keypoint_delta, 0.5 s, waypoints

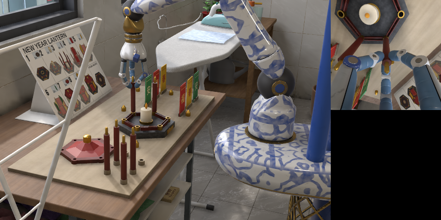R -95 520 1582, 0 100 0, -94 0 35, 11, tips 0 -12 146, 12 7 146, -13 7 146. Base. Camera 671, 1 36 93, 100 -3 0

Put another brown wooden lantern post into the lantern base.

R501503500502500498493500501t500497500i502502500m497501500 B500500500
